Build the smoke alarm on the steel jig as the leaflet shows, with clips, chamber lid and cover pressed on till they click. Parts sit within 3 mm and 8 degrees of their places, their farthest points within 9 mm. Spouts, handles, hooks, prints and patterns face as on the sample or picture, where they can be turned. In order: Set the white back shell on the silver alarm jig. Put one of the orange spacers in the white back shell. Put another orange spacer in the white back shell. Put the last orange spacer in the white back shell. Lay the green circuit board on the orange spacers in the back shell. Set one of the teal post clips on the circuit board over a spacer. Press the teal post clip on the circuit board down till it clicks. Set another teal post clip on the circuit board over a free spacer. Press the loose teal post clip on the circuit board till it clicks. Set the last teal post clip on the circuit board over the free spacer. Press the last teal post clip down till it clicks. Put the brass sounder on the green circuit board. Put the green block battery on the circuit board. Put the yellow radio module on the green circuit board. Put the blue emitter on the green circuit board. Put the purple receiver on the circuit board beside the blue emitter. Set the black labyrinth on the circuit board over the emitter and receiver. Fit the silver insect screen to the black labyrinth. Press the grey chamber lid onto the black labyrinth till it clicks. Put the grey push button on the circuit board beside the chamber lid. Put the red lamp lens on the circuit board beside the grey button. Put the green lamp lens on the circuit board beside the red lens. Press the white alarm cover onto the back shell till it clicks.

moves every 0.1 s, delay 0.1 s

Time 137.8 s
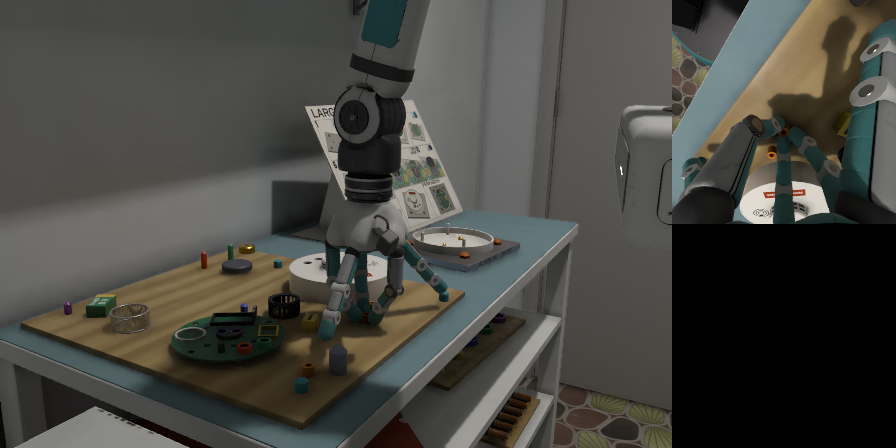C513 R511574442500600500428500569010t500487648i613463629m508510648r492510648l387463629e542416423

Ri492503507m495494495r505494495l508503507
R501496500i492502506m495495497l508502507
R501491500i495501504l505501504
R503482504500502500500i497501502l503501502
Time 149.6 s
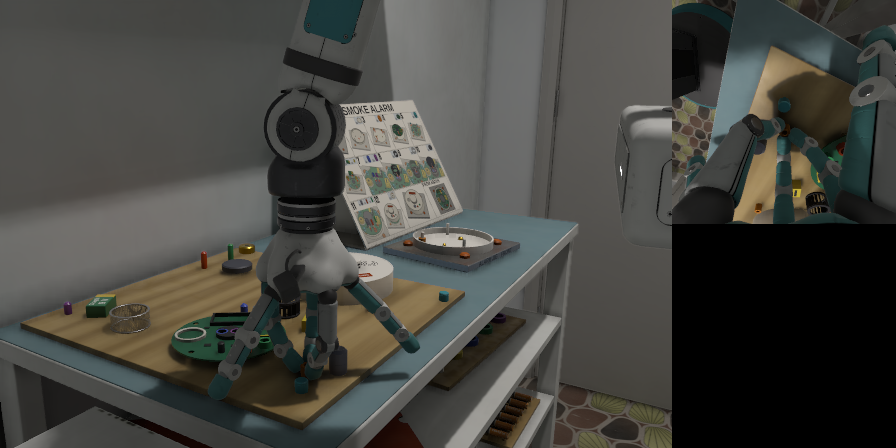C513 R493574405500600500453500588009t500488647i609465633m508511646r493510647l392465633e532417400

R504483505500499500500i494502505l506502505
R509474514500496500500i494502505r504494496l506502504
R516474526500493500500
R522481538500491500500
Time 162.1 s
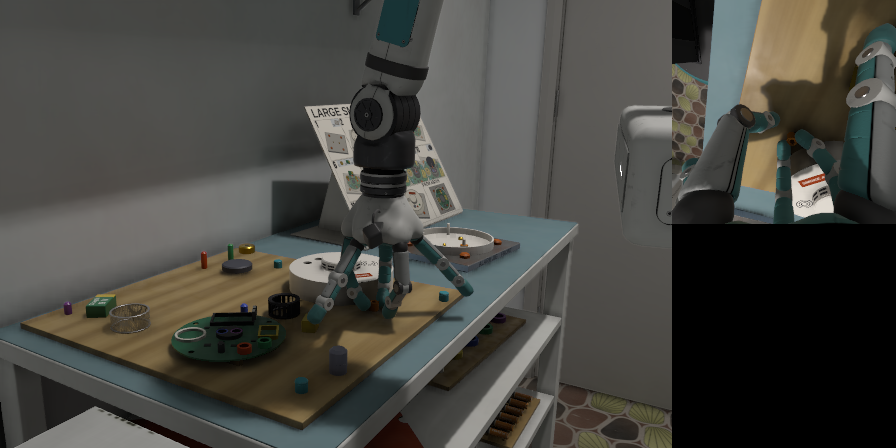C513 R516573448500600500457500590029t500478646i611464631m514518647r487518647l387463629e545416427

R519496492r502500499
R519501492m498499499
R513505495
R506506498
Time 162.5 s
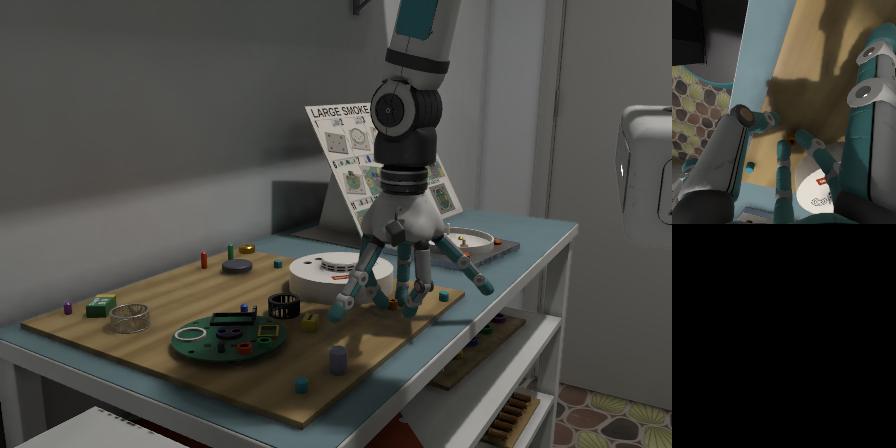C513 R523572445500600500457500590028t500478646i612464630m513518647r487517647l387463629e548413426

R503505499
Rm498500499
hold
Rr502501499
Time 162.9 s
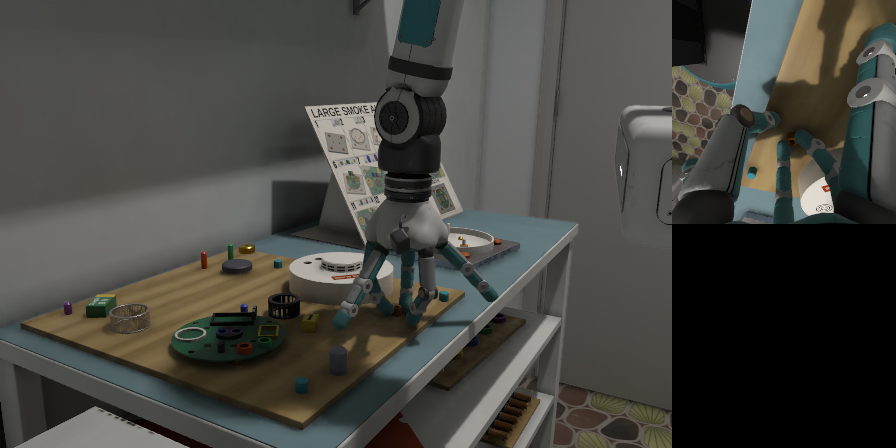C513 R523574445500600500457500590028t500478646i612464630m513518647r487518647l387463629e547414427

hold
Rt500498501m499502500r500502499
Rt500494500m501505499r498506499
Rt500491500m504509499r495509499
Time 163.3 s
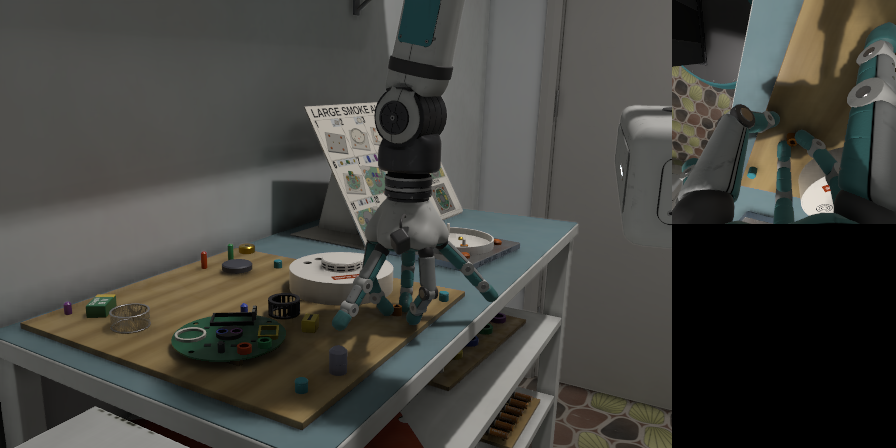C513 R523574445500600500457500590030t500477647i612464630m513519647r486519646l387463629e547414427

Rm505509500r495509500
Rm504505500r496505500
Rm502501501r498501501
Rr500498501
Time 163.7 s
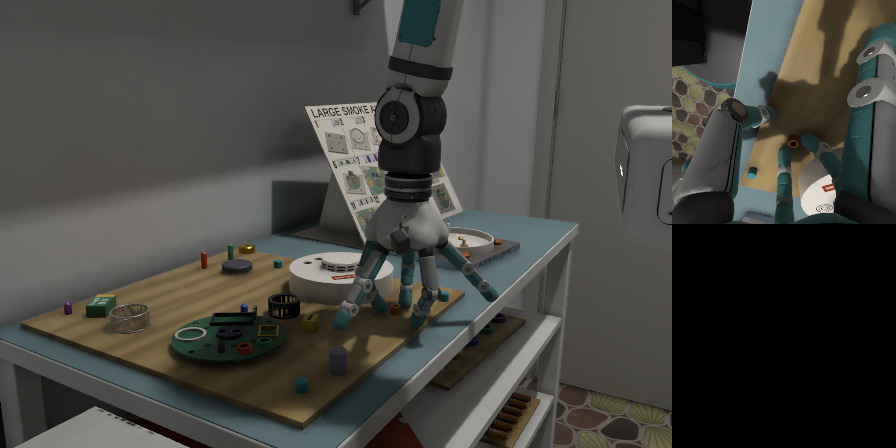C513 R523574445500600500457500590048t500469646i612464630m518527646r482527646l387463629e547414427

R501494500m500498501
R500488501500499500500t500501500i501500499m500499500r500499500
R498484505500493500500t500505500m498496500r502498500
R496484509500487500500t500508500m496494500r503495500
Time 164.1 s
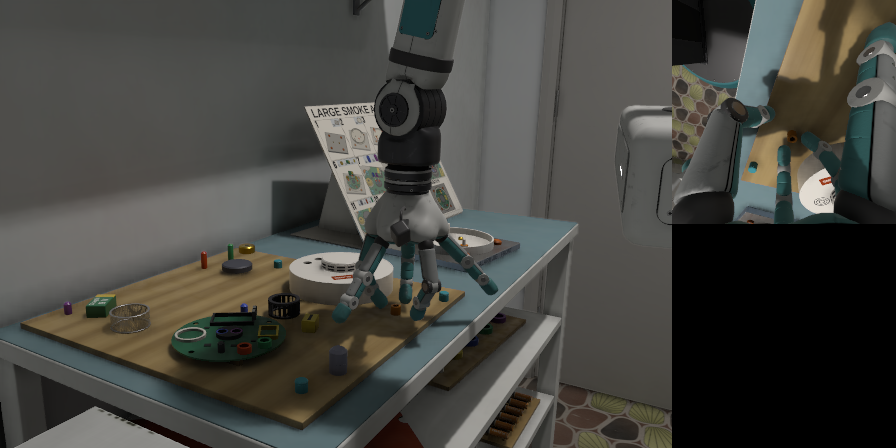C513 R523571445500600500455500589046t500469646i611464631m518525647r482525646l387463629e549412426

R496490511500489500500t500510500m494492500r505492500
R497498510500494500500t500504500m497496500r506492500
R498501506t500504500m497495500r503496500
Rt500501500m499499500r501500500
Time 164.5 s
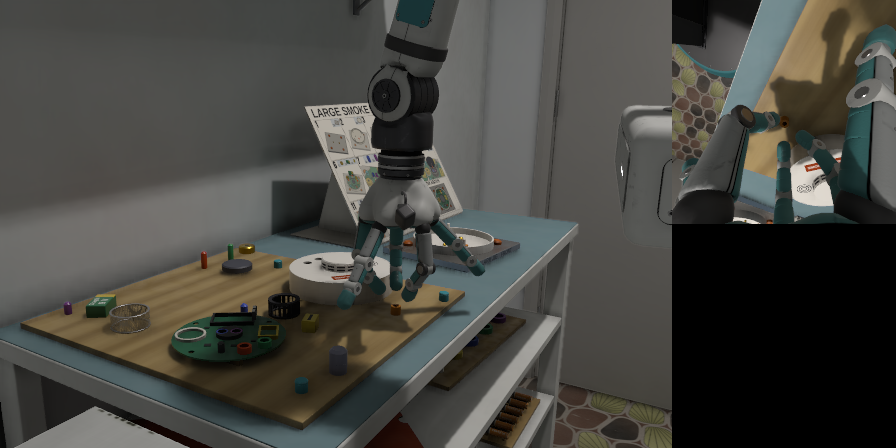C513 R521568449500600500444500583029t500478646i611464631m514519647r487518647l387463629e551411425

Rt500503499i501500499m498497499r500499499l502501502
Rt500501500i502499498m499498500r501498500l500501500
Rt500502499m498498499r501498499l501501501
Ri501500499l503501502
Rt500500501i502499498m500499500r501499500l499499499
